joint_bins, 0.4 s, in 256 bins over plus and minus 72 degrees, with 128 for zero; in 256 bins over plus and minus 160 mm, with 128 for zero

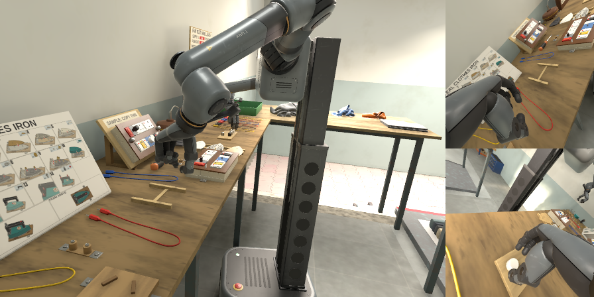R joints -32 62 17 90 98 -98 -127, 211 -555 49, 0 1 -100, -30 96 1, 41, tips 17 18 124, 26 75 125, 6 75 125, -13 40 67. L joints 52 118 -90 87 164 -54 -93, 349 607 201, 0 -1 -100, -77 64 0, 11, tips 17 -27 108, 26 -66 109, 6 -44 75, -13 -40 67. Torso joints 758. Base. Camera 233 1246 463, 2 -95 -30, -100 -4 6

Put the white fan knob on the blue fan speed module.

132 126 123 123 125 130 125 74 128 131 128 128 123 128 128 123 128 128 128 128 128 128 128 128 128 128 128 29 128 128 128 128 128 128 128 128 128 128 128 128 128 128 128 128
